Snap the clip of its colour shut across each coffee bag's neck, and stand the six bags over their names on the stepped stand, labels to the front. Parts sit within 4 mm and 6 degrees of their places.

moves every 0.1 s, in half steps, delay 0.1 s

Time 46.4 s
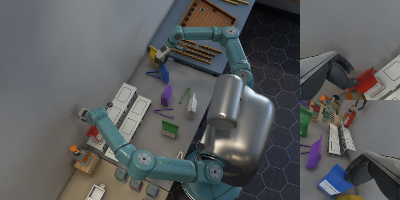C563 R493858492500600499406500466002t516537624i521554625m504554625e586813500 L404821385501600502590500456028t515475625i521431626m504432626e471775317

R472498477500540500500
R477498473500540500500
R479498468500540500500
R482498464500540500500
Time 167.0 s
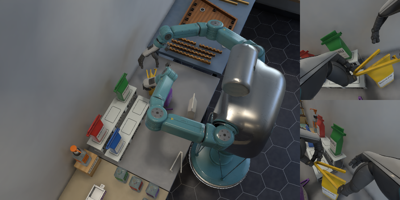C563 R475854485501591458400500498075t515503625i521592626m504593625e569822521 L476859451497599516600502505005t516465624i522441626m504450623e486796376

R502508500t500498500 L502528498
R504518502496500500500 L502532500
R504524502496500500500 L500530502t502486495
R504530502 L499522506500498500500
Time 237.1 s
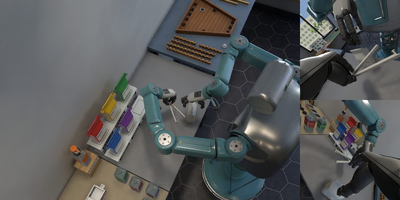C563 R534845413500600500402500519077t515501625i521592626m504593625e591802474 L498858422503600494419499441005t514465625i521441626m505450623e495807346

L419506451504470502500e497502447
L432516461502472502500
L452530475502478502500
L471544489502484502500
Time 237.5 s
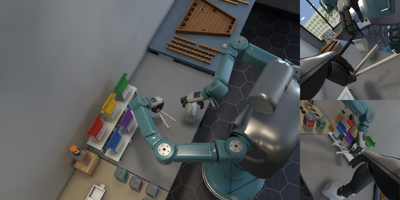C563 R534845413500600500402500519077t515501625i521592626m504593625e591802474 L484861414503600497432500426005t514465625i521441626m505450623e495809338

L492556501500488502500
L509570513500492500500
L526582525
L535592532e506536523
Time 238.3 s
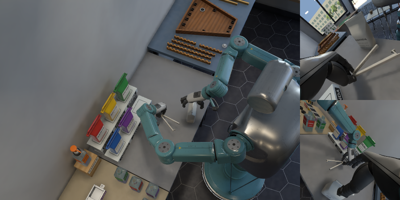C563 R534845413500600500402500519077t515501625i521592626m504593625e591802474 L492893422503600498437500423005t514465625i521441626m505450623e497823345

L507554507
L504542502
L502532500
L500520500
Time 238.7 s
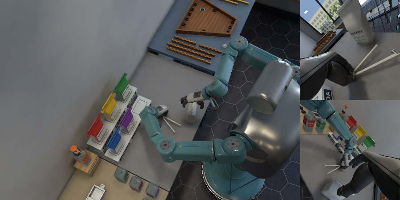C563 R534845413500600500402500519077t515501625i521592626m504593625e591802474 L493903423503600498437500423005t514465625i521441626m505450623e499828348

L498512500
L498506500
hold
hold
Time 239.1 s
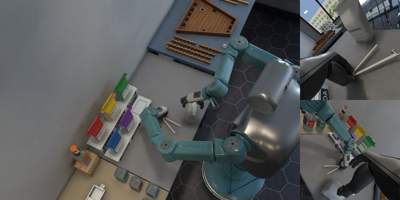C563 R534845413500600500402500519077t515501625i521592626m504593625e591802474 L493904423503600498437500423005t514465625i521441626m505450623e499829348

hold
L500500500500498500500t502492498i500508497
Lt500499500i500501500
Lt500501500i500499500m500499500
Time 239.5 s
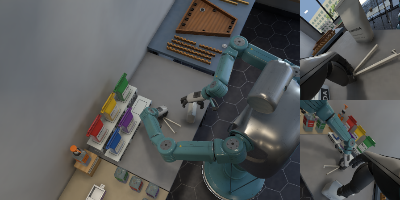C563 R534845413500600500402500519077t515501625i521592626m504593625e591802474 L493904423503600498437500422006t514466625i521440626m505450623e499829348

Lt500502500i500498500m500498500
Lt500502499m500497500
Lt501503500i500498500m500496501
Lt501507500i500493500m500489502
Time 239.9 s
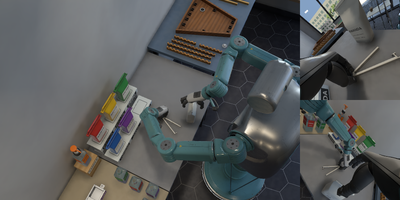C563 R534845413500600500402500519077t515501625i521592626m504593625e591802474 L493904423503600498437500422012t514469625i521437626m505446623e499829348

L500498500500502500500t501505500i500494500m500488502
L500496500i500497500
L500492500m500495501
L500484500
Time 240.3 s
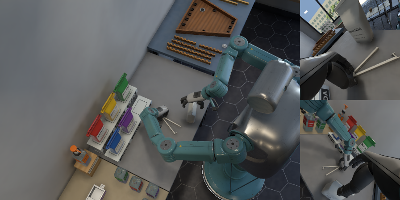C563 R534845413500600500402500519077t515501625i521592626m504593625e591802474 L493904423503600498437500423024t514473624i521433626m505435625e499829348

L500478500m500498501
L500476500
L500476500
L500482500
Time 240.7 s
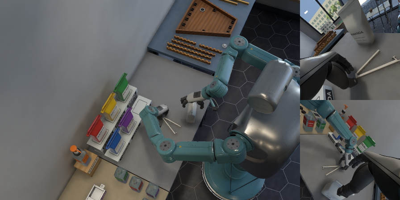C563 R534845413500600500402500519077t515501625i521592626m504593625e591802474 L493899423503600498437500423025t515473624i521433626m505434626e498826346

L500488500
L500494500
hold
hold
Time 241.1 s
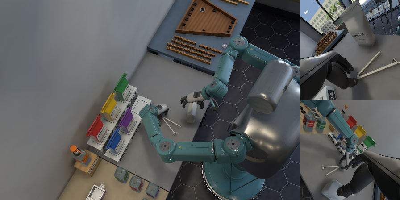C563 R534845413500600500402500519077t515501625i521592626m504593625e591802474 L493897423503600498437500423025t515473624i521433626m505434626e498826346

hold
L500500500502500502500
L500502500503500506500
L502502498507502511500
L502502498511502513500
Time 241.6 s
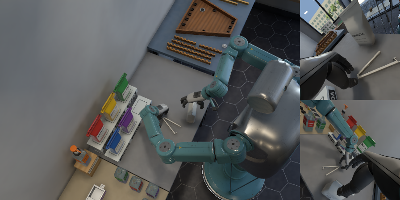C563 R534845413500600500402500519077t515501625i521592626m504593625e591802474 L493897423499600500436499423025t515473624i521433626m505434626e498825344

L502502498509502511500
L502502498507502507500
hold
hold
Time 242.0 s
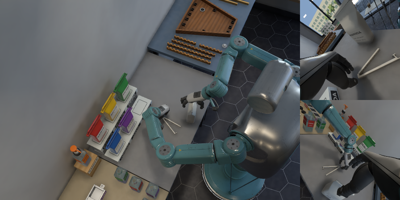C563 R534845413500600500402500519077t515501625i521592626m504593625e591802474 L493898423493600506435500424025t515473624i521433626m505434626e498825340

hold
L500504500e498494504
L500510502
L498516502
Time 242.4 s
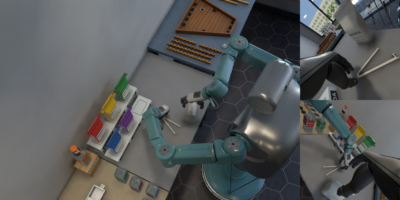C563 R534845413500600500402500519077t515501625i521592626m504593625e591802474 L493899423493600506435500424025t515473624i521433626m505434626e498825341

L500522500
L498524500
L500522500
L500516500
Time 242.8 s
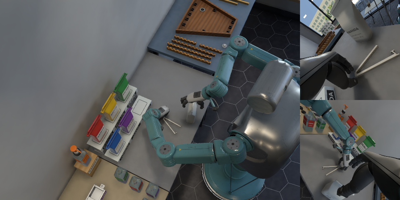C563 R534845413500600500402500519077t515501625i521592626m504593625e591802474 L492903423493600506435500424025t515473624i521433626m505434626e498828342

L500510500
hold
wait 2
Ri500501500 L500504500t501494500i500507500m500506500
L500506500
